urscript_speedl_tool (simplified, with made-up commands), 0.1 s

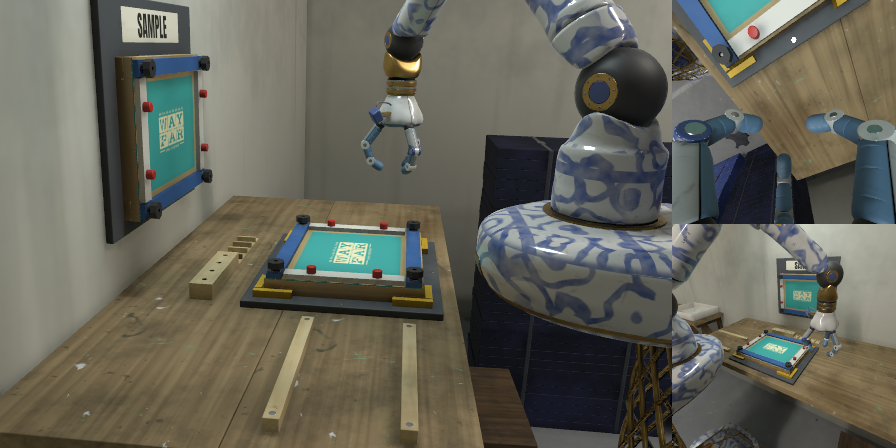R 131 245 1315, 0 100 0, -41 0 91, 53, tips 0 -34 135, 30 18 136, -30 17 136. Base. Camera 384, 1 27 96, 100 -3 0

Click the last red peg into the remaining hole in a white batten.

speedl(in_tool([-0.008, 0.009, -0.002, 0.00, 0.00, 0.00]), a=5)
rq_move(160)
set_thumb([0.000, 0.000, 0.000])
set_index([0.000, 0.000, 0.000])
set_middle([0.000, 0.000, 0.000])
set_base([0.000, 0.000, 0.00])
